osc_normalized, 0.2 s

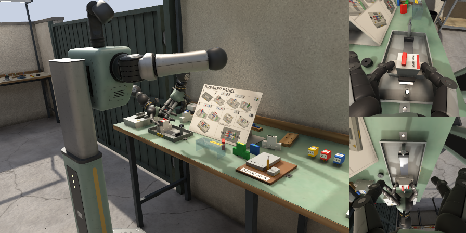R 421 -105 151, -2 31 -95, -100 -3 1, 104, tips 0 -62 145, 23 102 129, 0 60 147, -23 102 129. L 441 33 58, -5 -86 -50, -100 6 -1, 58, tips 0 39 145, 23 -102 130, 0 -37 146, -23 -102 130. Base. Camera -629 -1232 603, 65 70 -29, 72 -69 -6

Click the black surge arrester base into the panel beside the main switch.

[0.000, 0.000, 0.000, 0.000, 0.000, 0.000, -0.65, 0.000, 0.000, 0.000, 0.000, 0.000, 0.000, 0.000, 0.000, 0.000, 0.000, 0.000, 0.000, 0.000, 0.000, 0.000, 0.000, 0.000, 0.000, 0.07, 0.000, 0.000, 0.000, 0.000, 0.007, 0.002, 0.000, 0.000, 0.000, 0.000, 0.007, 0.002, 0.000, 0.000, 0.000]
